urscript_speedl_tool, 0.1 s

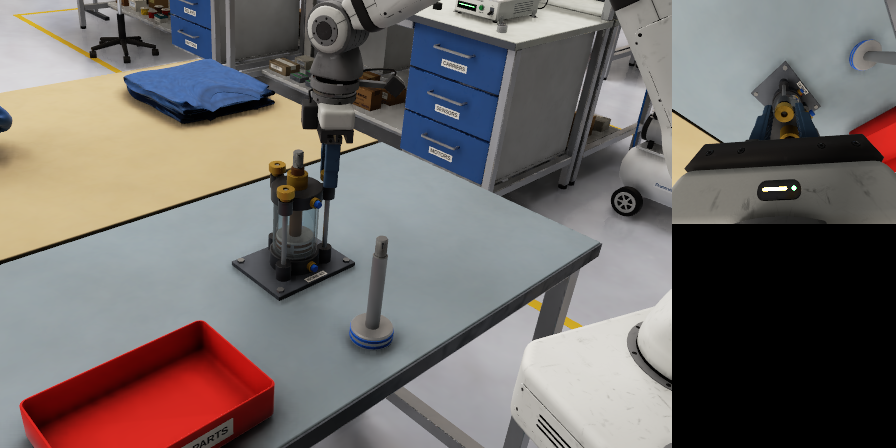R 18 446 928, 0 100 -1, 13 -1 -99, 32. Camera 611, 3 50 87, 100 -7 0

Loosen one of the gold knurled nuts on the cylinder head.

speedl(in_tool([0.000, 0.000, 0.000, 0.00, 0.00, 0.00]), a=5)
rq_move(255)
